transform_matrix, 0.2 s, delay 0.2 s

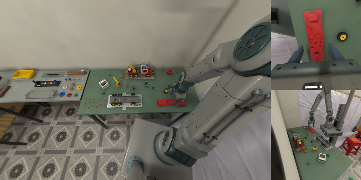R 376 6 70, 0 1 -100, 95 32 0, 74. Base. Camera -9 186 674, 52 14 -84, 28 -96 1
matrix: -0.321 0.947 0.001 0.376 0.947 0.321 0.006 0.006 0.005 0.003 -1.000 0.070; gripper: 0.074
base: 0.000 0.000 0.000

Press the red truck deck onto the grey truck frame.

matrix: -0.321 0.947 0.004 0.377 0.947 0.321 0.001 0.003 0.000 0.004 -1.000 0.062
